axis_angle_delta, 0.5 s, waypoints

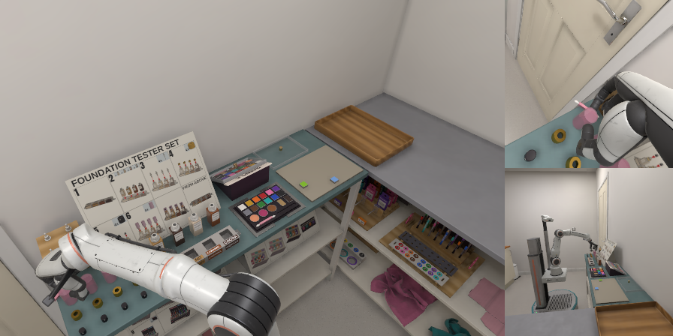R 606 303 47, -1 -1 -100, 86 51 -1, 16, tips 25 49 152, 23 109 161, 9 64 89, -14 61 79, -32 60 72. Base. Camera -81 193 930, 60 -46 -66, -61 -79 0

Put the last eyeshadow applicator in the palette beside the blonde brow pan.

position: 1.0 0.5 0.9; rotation: 0.50 -0.31 -0.81 2.3; gripper: 2.5; thumb: -0.1 -1.4 0.2; index: 0.1 -1.0 -0.5; middle: 0.0 -0.1 1.4; ring: 0.0 -0.3 0.9; little: 0.2 -0.4 1.1
base: 0.0 0.0 0.0
